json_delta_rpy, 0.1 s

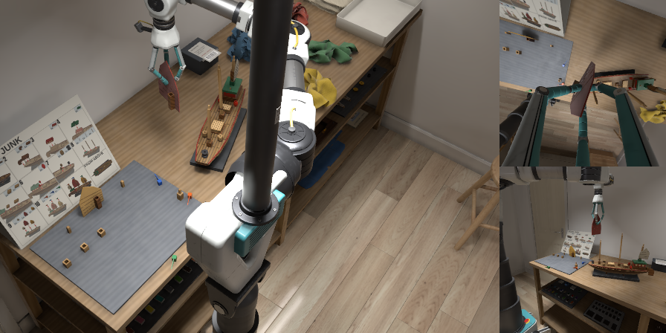R 572 -406 377, 1 0 -100, -25 -97 0, 0, tips 0 -7 199, 5 3 199, -4 3 199. Base. Camera -368 540 1524, 36 -54 -76, -80 -59 5

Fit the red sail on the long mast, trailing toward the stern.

{"arm": {"position": {"x": -4.7, "y": -27.4, "z": 8.1}, "rotation": {"roll": 0.2, "pitch": 0.0, "yaw": -6.2}, "grip": 0.03}}
